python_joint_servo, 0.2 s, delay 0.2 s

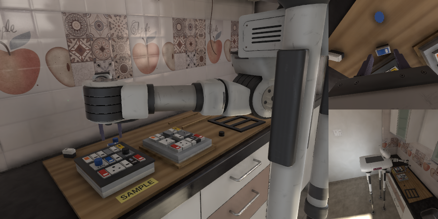R joints -63 94 90 95 86 90 -4, 756 147 899, -1 0 -100, -47 -88 0, 57. Torso joints 617. Base. Camera 7 514 1219, 72 -64 -27, -67 -74 -7
arm.servo_j([-1.106, 1.635, 1.568, 1.655, 1.502, 1.576, -0.065])
arm.gripper.move(0.057)
torso.move(0.617)
base.move(0.000, 0.000, 0.000)

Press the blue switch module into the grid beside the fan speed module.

arm.servo_j([-1.109, 1.574, 1.600, 1.660, 1.564, 1.549, -0.147])
arm.gripper.move(0.030)
torso.move(0.622)
